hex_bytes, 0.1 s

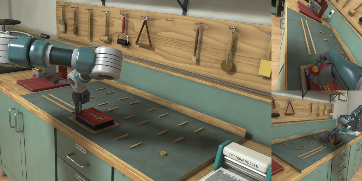R -246 541 1314, 1 100 1, -7 -1 100, 31, tips 15 24 125, 24 70 125, 7 70 125, -10 41 66, -21 39 59. Base. Camera 612, 2 31 95, 100 -6 0

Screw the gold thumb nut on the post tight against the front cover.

7F680B80380781A6B2AD9800800800800800800800800800800800800800800800800800800
